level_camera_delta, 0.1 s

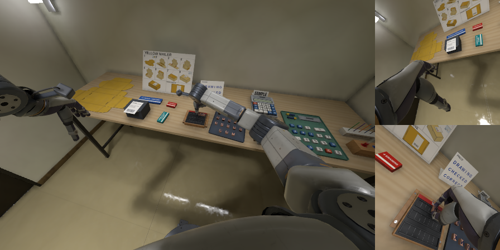R 64 516 613, 1 100 -1, 25 0 97, 5, tips 15 32 124, 17 59 125, 6 45 63, -10 42 56, -22 42 51. L -373 317 303, 0 100 0, 26 0 -96, 96, tips 15 12 123, 21 -106 124, 4 -106 125, -13 -107 122, -28 -104 102. Base. Camera 574, 0 73 69, 100 0 0

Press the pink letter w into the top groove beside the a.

R498502502501500500495t503516494i502484494m500500500r500500500l500500500 L500500500 B500500500
